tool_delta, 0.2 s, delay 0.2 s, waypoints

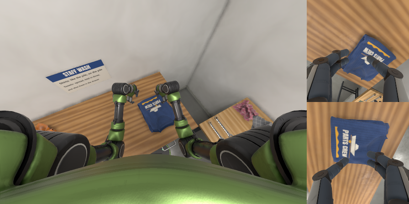R 55 721 397, 0 100 -1, 67 0 -74, 43, tips 0 -31 145, 12 30 147, -12 29 147. L -154 721 397, 0 100 0, 53 0 85, 42, tips 0 30 145, 12 -29 147, -12 -29 147. Base. Head 0 63. Camera 1823, 0 89 45, 100 0 0

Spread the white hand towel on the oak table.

R499500500501501500501t500499500i500500500m500501500 L500499500500500500501t500500501i500501499m500500500 B467560524
